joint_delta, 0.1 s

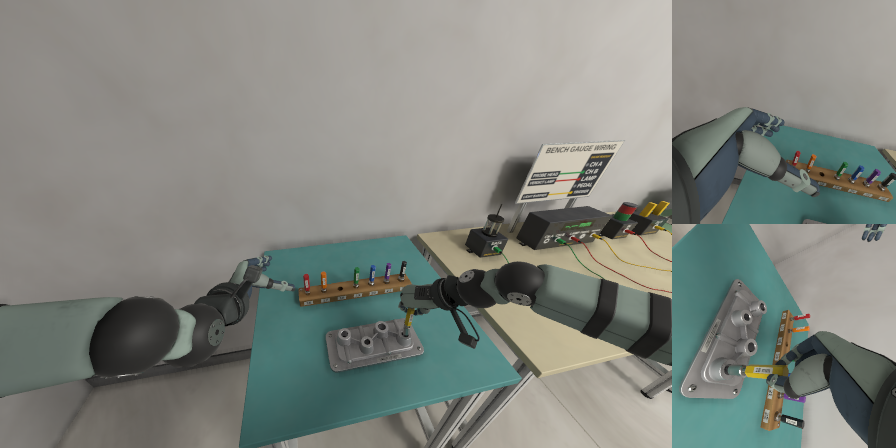R joints 146 70 34 122 39 -4 -106, 475 -277 151, 30 -18 -94, 50 86 0, 4, tips 13 28 104, 13 51 105, 6 37 53, -9 35 47. L joints 142 33 61 133 49 35 57, 503 38 313, 46 -74 -49, -86 -50 -5, 81, tips 13 10 103, 18 -89 104, 3 -89 105, -11 -90 102. Torso joints 737. Base. Camera 142 -18 644, 84 -16 -52, -18 -98 0

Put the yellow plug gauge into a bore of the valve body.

R490499497500490508496496t501515494i503486495m500500500r500500501 L500500500500500500501500 B500500500
